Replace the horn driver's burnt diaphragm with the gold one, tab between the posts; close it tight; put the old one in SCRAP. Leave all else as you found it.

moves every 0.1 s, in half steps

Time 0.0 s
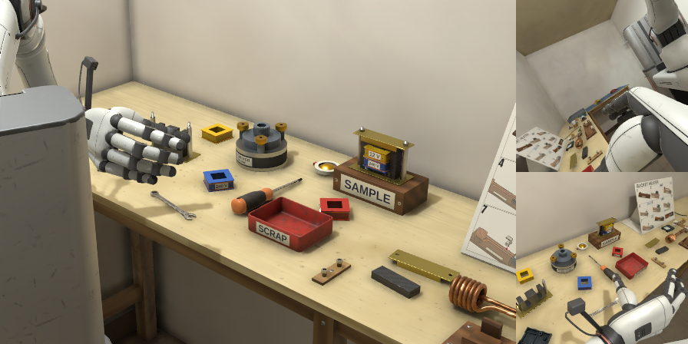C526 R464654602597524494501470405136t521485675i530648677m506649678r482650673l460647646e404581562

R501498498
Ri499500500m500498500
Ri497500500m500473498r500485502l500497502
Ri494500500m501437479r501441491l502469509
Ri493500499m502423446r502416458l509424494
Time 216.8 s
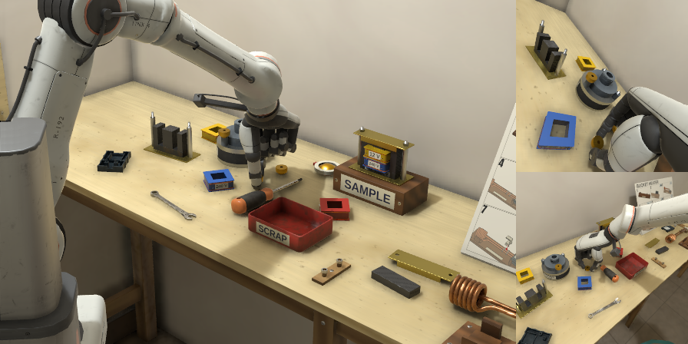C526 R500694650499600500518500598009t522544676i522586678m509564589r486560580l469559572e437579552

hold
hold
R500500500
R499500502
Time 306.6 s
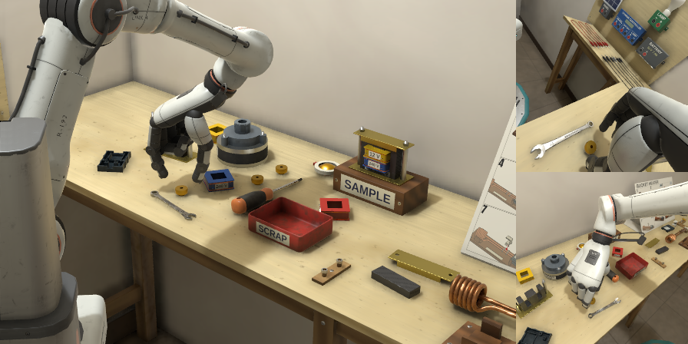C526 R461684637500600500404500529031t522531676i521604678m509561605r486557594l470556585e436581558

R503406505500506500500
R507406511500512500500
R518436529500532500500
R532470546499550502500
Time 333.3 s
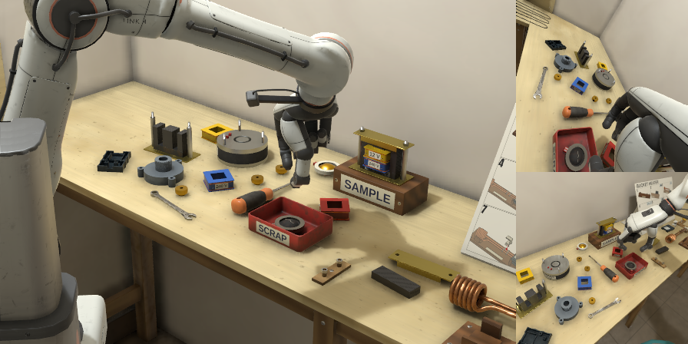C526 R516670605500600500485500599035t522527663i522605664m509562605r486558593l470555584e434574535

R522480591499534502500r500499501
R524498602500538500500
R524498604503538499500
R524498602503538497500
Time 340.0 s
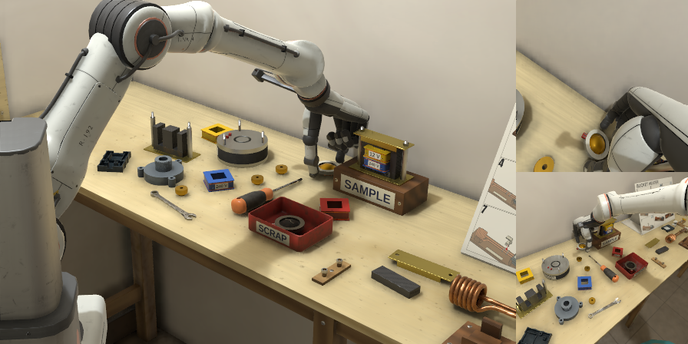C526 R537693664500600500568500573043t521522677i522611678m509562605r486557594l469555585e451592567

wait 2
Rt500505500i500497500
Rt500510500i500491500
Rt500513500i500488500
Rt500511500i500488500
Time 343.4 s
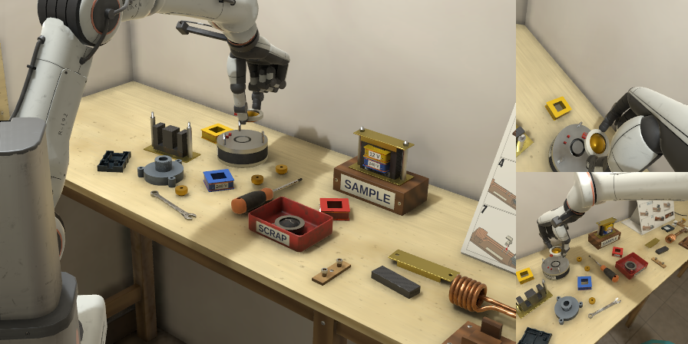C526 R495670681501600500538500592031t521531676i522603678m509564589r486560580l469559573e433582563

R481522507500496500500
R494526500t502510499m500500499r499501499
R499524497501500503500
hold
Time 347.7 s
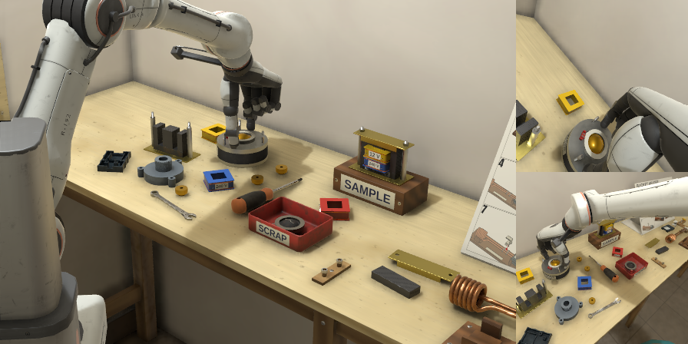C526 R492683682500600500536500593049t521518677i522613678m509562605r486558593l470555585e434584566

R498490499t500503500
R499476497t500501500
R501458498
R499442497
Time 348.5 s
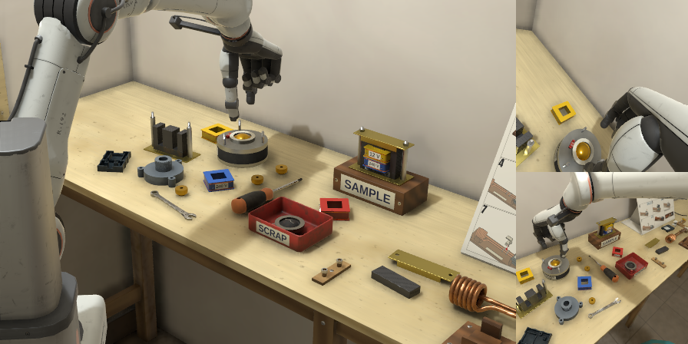C526 R492667682500600500537500593047t521519677i522613678m509562605r486558593l470555585e432582562

hold
hold
R489490488500504500500t500503500i500497500
R476482476499510502500t500505500i500495500
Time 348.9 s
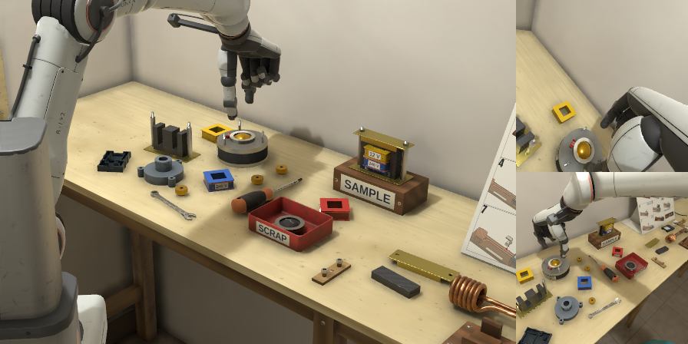C526 R490666681500600500539500592045t521521677i522612678m509562605r486558593l470555585e432581561

R456484459502520501500i500495500
R438494443500528500500t500505500i500495500
R427498433498530499500t500504500i500495500
R423500432497532501500t500504500
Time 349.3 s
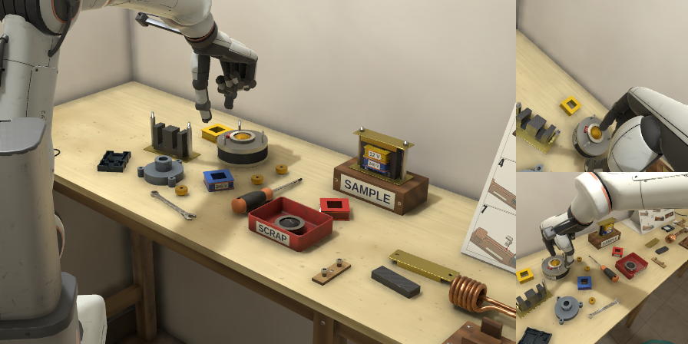C526 R477665669500600501557499582036t521526677i522606678m509562605r486558593l470555585e422574549

R421500439497536501500i500497499m500500499l500500499
R421500450497540501500t500501500i500499500m500501500l501500500
R415504463496546501500t500501500
R410508472496552501500m500500501
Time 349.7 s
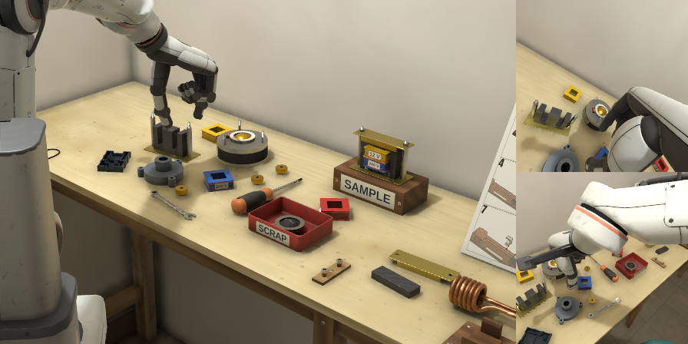C526 R459665659500600501580499559034t521528677i522604678m509562605r486558593l470555585e414571538

R426526483496544501500
R456554492497528501500
R480564496497512501500
R492552498497504501500
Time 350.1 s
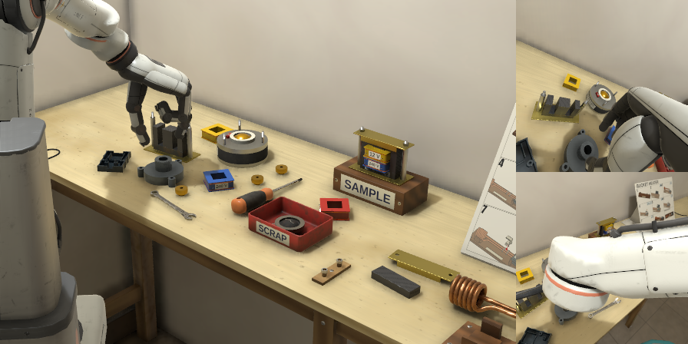C526 R451675658500600501590499543033t521528677i522604678m509562606r486558593l470555585e412572542

R498528499
R501512498
hold
hold
Rt500501500i500499500
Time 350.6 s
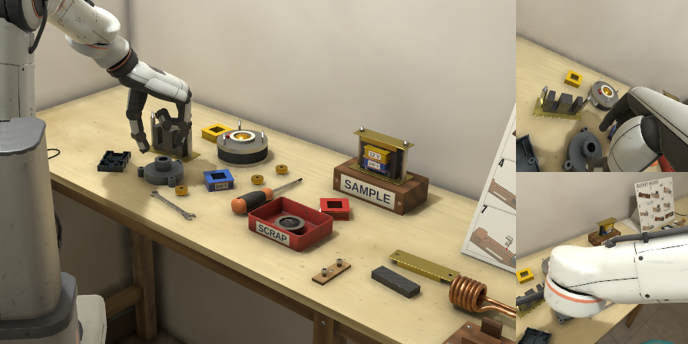C526 R451678658500600500590500543033t521528677i522604678m509562606r486558593l470555585e412572544

R501510498t500502500i500498500
R503522499t500506499i500494499m500500498r500500499l500500499
R503526499t500501500i500499500m499500500r500499500l499500500
R501520498t500505499i500496499m500500499r500500499l500500499
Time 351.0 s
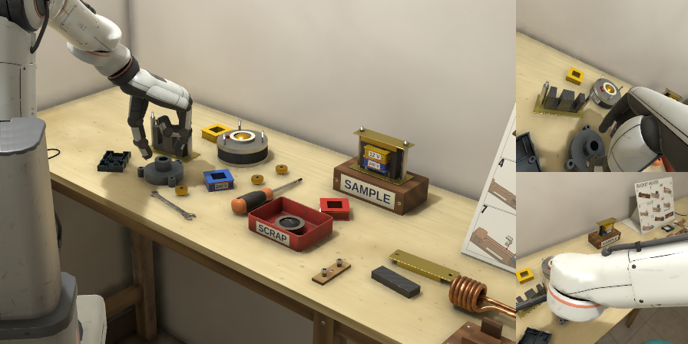C526 R451683658500600500590500543028t521532677i522601678m509562605r486557593l469555584e412573546

R501520498t500500501i499500500m500500501r500500501l500500501
R501520498t500503500i500497500m500500499r501500500l501500500
R501518498t500505499i500494499m500500497r500500497l501501497
R501516498t500499500i500500501m500500501r500500501l501500500
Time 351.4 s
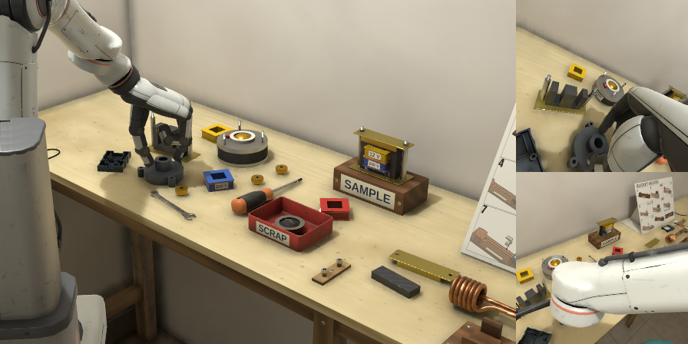C526 R451687658500600500590500543022t522536676i522597677m509561603r486557592l470556583e413573548

hold
Rr500500502
Ri500501500
hold
Rt500504500i500494499
R500500500t500506500i499493500
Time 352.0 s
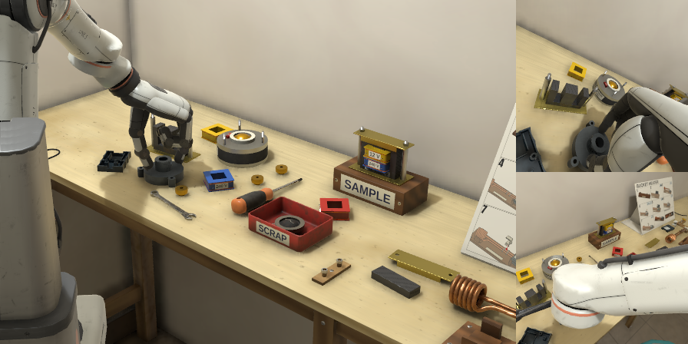C526 R451688658500600500590500543026t521533677i522600678m509561606r486557594l470555584e413573548

Rt500506500
R499500497t500505500i500495500
Rt500505500i501493500
Rt500499500i501493500
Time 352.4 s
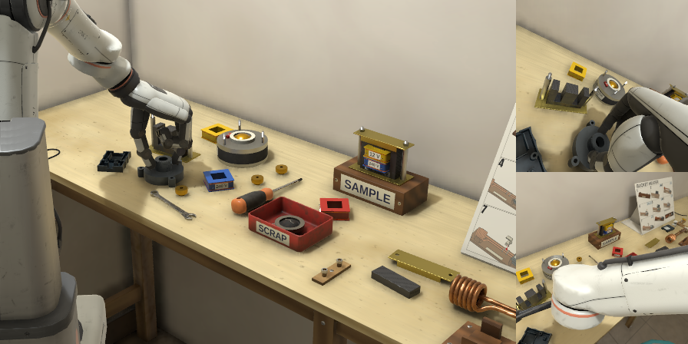C526 R451688658500600500590500543017t522539677i522593679m509561606r486557594l470555584e413573548

Rt500503499i500495499m500500499
Rt501510498i501491497m500500496r500500497l500501497
Rt501517496i501487496m500499495r500500496l501500496
Rt501517496i502486496m500500495r500500496l501501496
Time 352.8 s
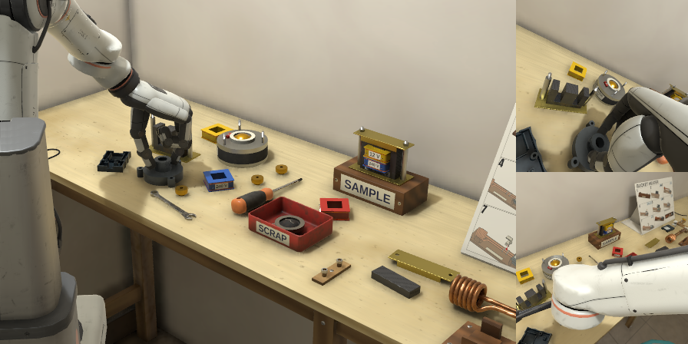C526 R451688658500600500590500543015t522539677i522591678m509561602r486557591l470556582e413573548

Rt501518496i502485496m500500495r500500496l501501496
Rm500500495r500500496
Rm500500496r500500496l500501497
Rt501516496m500500496r500501496l500501497
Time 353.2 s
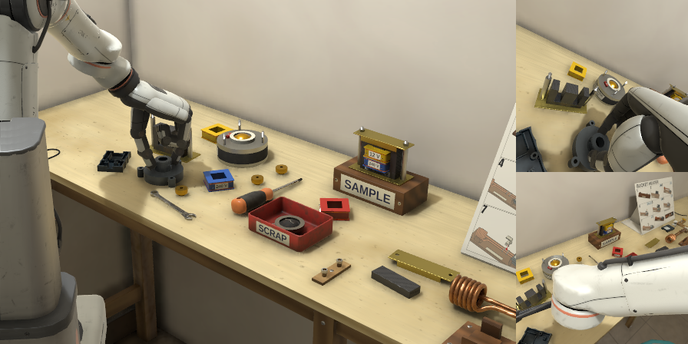C526 R451688658500600500590500543015t521540677i522591678m509561596r486557586l470557578e413573548

Ri502484495m500500496r499501496l500501497
Rm500500496r499501496l500501497
Rm500501496r499501497l500501497
hold
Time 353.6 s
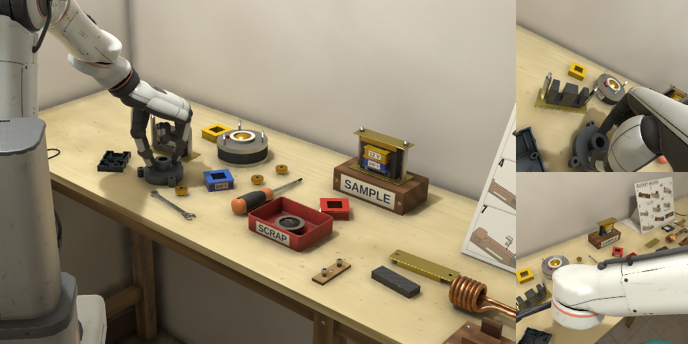C526 R451688658500600500590500543015t521540677i521591678m510562591r486558582l469559574e413573548

Rm500502498r500502498l500501498
R501496498
R501492498
R500484500r500502499
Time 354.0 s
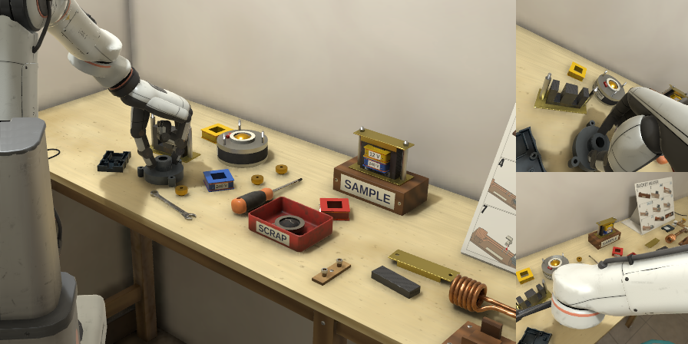C526 R451687657500600500590500543016t521540677i521591678m510564589r486560580l469560572e413573548

R500476500
R501466498
R501452498
R501430498
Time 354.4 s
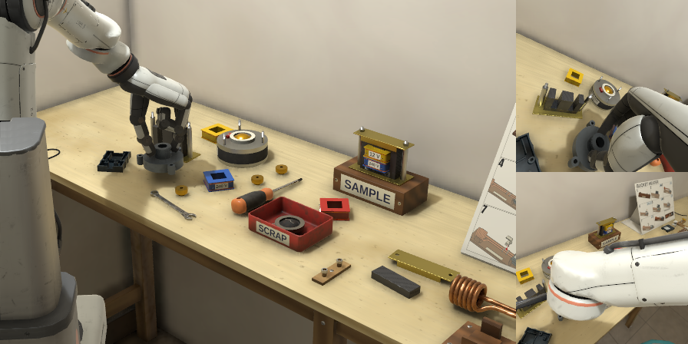C526 R451679658500600500590500543016t521540677i521591678m510564589r486561579l469560572e412572545

R503412499500498500500
R511404499498492499500
R526410504498484499500
R553440511499468502500
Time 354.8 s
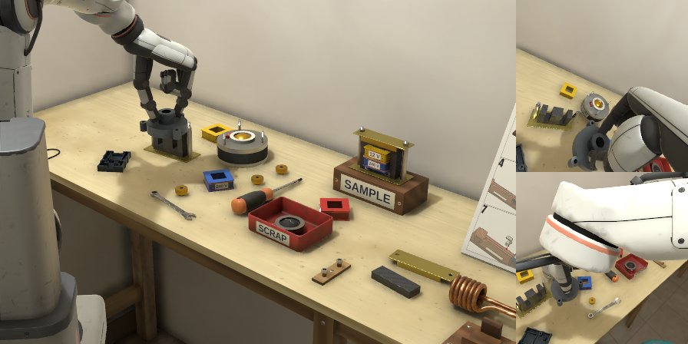C526 R455660659500600500586500552016t521540677i521591678m510564589r486561579l469560572e412571538

R576474518499454502500
R585492529500450500500
R584496541503454499500
R582498553505460497500
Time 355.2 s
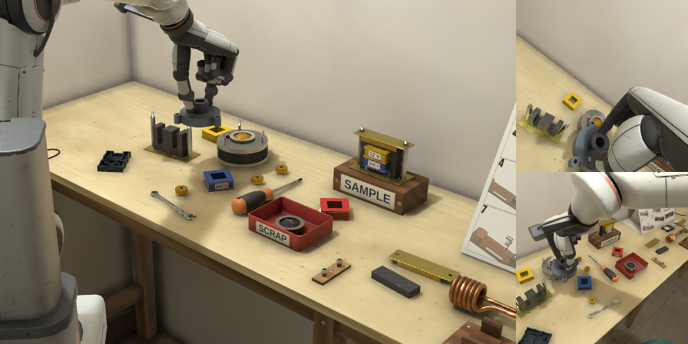C526 R473658666499600498562502579016t521540677i521591678m510564589r486561579l469560572e417572542

R581498563504464499500
R577500568504466499500
R577504568504468499500
R559520552503476499500
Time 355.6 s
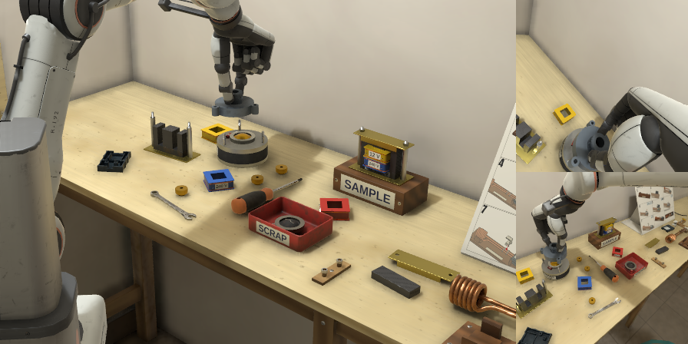C526 R490659680500600498540502592016t521540677i521591678m510564589r486561579l469560572e428579558

R531542529503488499500
R510550509504496499500
R502540501
R499522497
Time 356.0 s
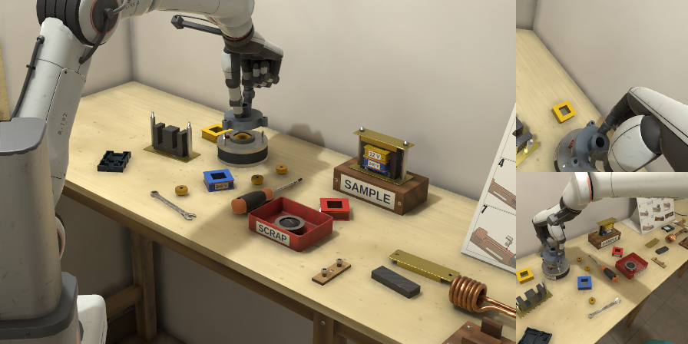C526 R492668683500600499536501593016t521540677i521591678m510564589r486561579l469560572e433582563

hold
hold
hold
hold
R499500497t501514496i502487496
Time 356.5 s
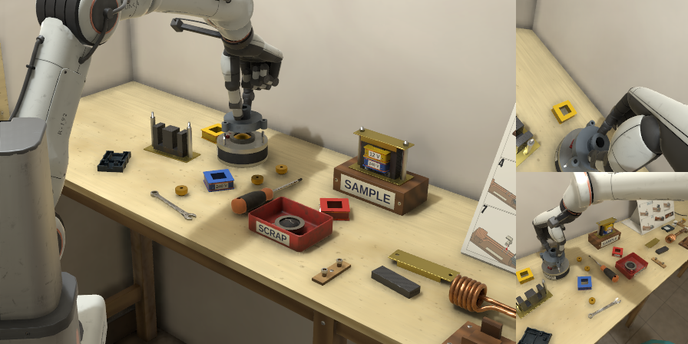C526 R492669683500600500536500593016t521540677i521591678m510564589r486561579l469560572e433582563

R499504497t501512497i502488497
R498508499t501511497i501490497
R498508499t501510498i501490498
R496508499t501509498i501491498
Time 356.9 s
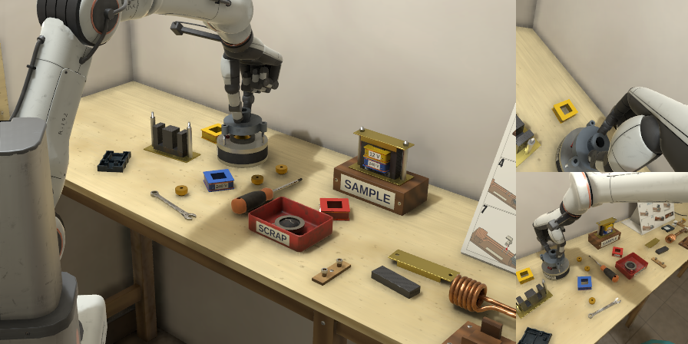C526 R492671683500600500536500593016t521540677i521591678m510564589r486561579l469560572e433582563

R499508497
R499508497i501491498
R499508497t500508498r499500500l501500501
R499508497i501492498r499500501
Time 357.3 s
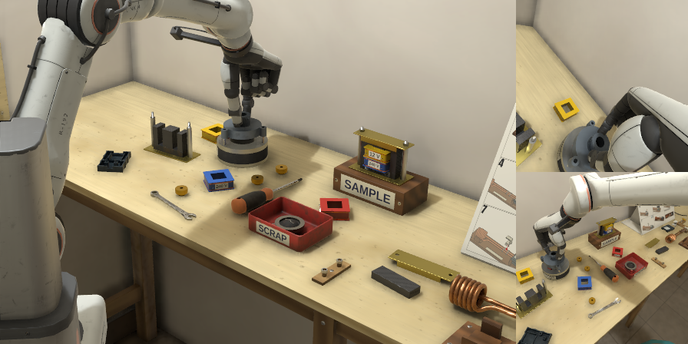C526 R492674683500600500536500593016t522540677i521592679m510564589r486561579l469560572e433583564

R499508497m500500501
R501508498
R501508498l500499501
R499508497r500499500
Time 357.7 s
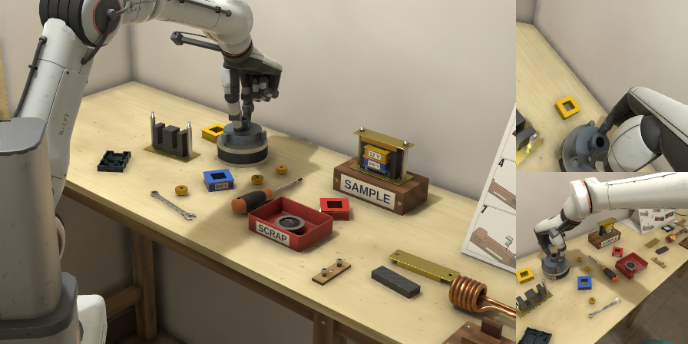C526 R492676683500600500536500593016t521540677i521592678m510564590r485561580l469559573e434583564

R499506497
R499504497
hold
hold
Rt501505499i501495499m500500501
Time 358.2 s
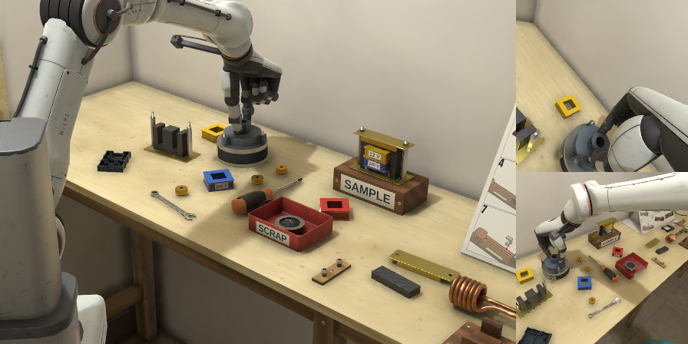C526 R492678683500600500536500593018t521539677i521593679m510564590r485560581l468559573e434583564

Rt500501500i500499500m500500501
Rt500499500i500501500m500500499
Rt500498500i500501500m500500499
Rt500498500i500502500
Rt500497500i500502500
Rt500497500i500504500
Rt500498500m500500503r500497504l501498503
Rm499498510r501496505l501497505
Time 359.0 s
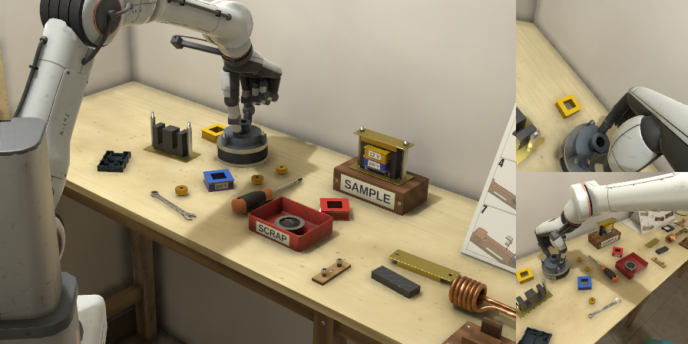C526 R492678683500600500536500593024t521536677i521597679m510564590r486559582l469558574e434583565

Ri500500499m499498512r500498508l502497506
Rr500500506l501499507
Rm500500506r500500504
R499492497i500499500r500500503l500501504
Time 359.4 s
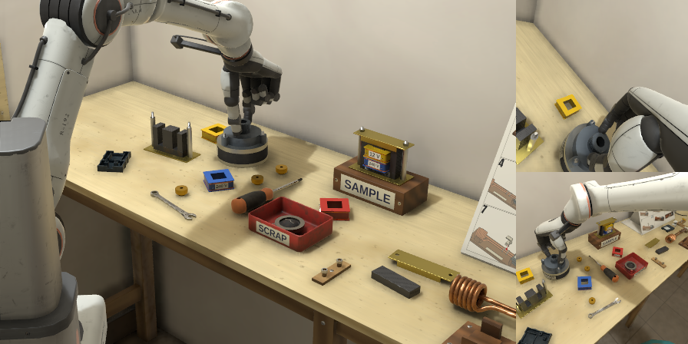C526 R492678683500600500536500593023t521535677i521598678m509561602r486557590l469555582e434583565

R499474497t500501500m500501503r500500503l501500502
R497456495500498500500r500500503
R492440487500490500500
R485440474501478498500
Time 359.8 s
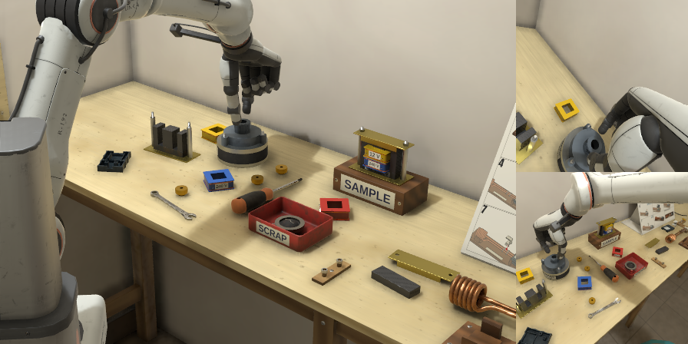C526 R491670682500600500533500594022t521536677i522598678m509562605r486557593l470555584e433582562

R475462461500462500500
R466490449499450502500
R462500442499444502500
R460500439500442500500
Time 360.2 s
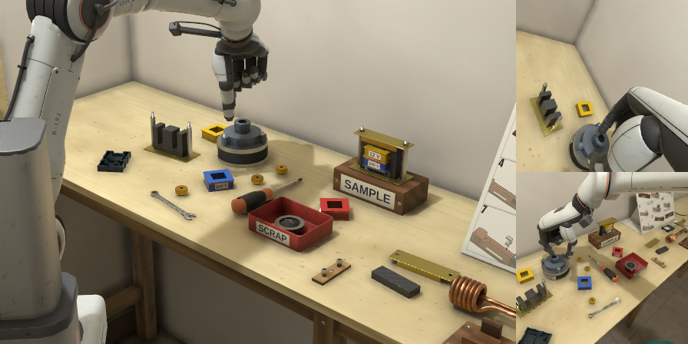C526 R484665672501600500500500600022t521536677i522598678m509562605r486557593l470555584e431578555

R461500437499442502500
R460500439497442503500
R460500439497442501500
R460502439497442501500
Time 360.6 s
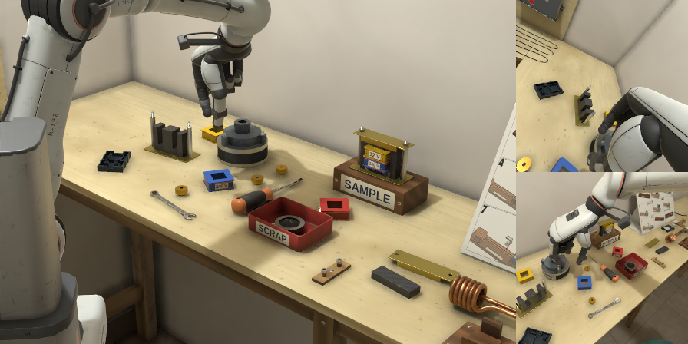C526 R476665659502600502457499590022t521536677i522597678m509562605r486557593l470555584e431577551

R461502437495442503500
R460502439495440503500
R460500439495440503500
R460504439495442503500
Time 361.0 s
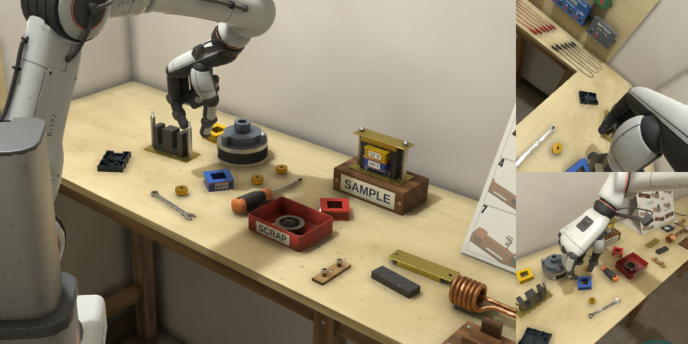C526 R467665646501600502422500563022t521536677i522597678m509562605r486557593l470555584e431577550

R464524447495448503500
R471548457495458503500
R483568476495476503500
R493576489
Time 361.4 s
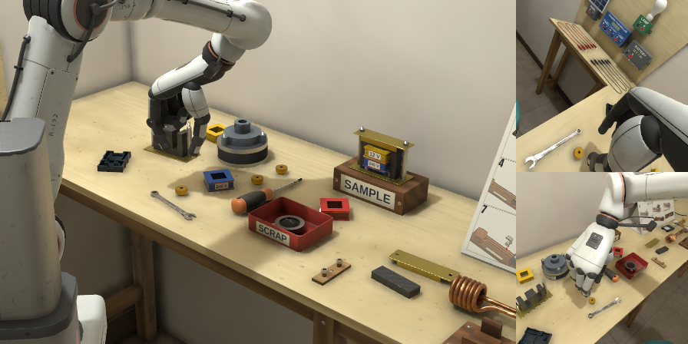C526 R461674637501600501407500537022t521536677i522597678m509562605r486557593l470555584e432577552

R499562497
R500540500
R499518497
hold
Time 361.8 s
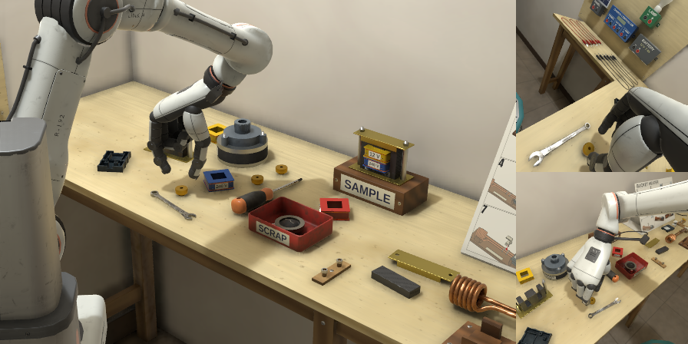C526 R461684637500600499407500536022t521536677i522597678m509562605r486557593l470555584e435579556

R499498497
hold
R500500500i500499500
R500512500t500504499i500497499m500500499r500500499l500500499
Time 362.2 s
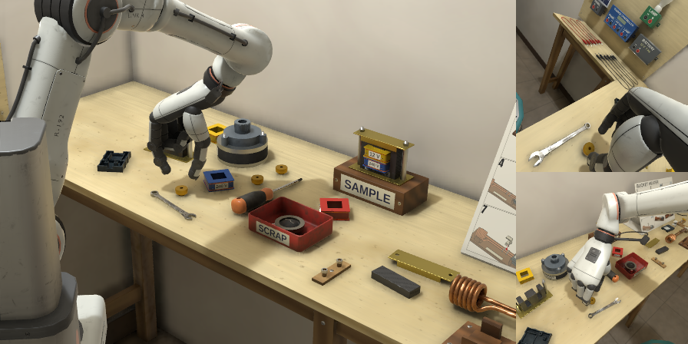C526 R461684637500600500407500536022t521536677i522597678m509562605r486557593l470555584e434579555

R501526498t500501500i500499500m500500501r500500501l500500501
R501532498t500503500i500498500m499500500r500501500l500500499
R501530498t500505499i500495499m500500496r500501497l500501497
R500526500t500499500i499500500m500500501r499500500l501500500
